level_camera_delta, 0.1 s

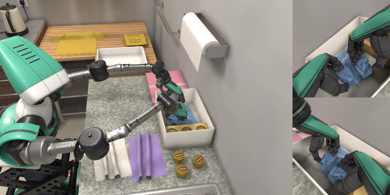R 136 808 837, -20 94 29, 91 7 40, 42, tips 15 18 124, 21 75 125, 4 76 126, -13 76 122, -28 78 109. L 145 813 916, -10 98 -18, -99 -8 13, 42, tips 16 -18 124, 21 -75 126, 4 -75 125, -13 -76 122, -27 -78 110. Base. Camera 890, 0 64 77, 100 0 0

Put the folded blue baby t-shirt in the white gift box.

R501494500500499497501t500500500i500500500m500500500r500500500l500500500 L500493501499501497501t500501499i500499500m500500500r500501500l500501500 B500500500
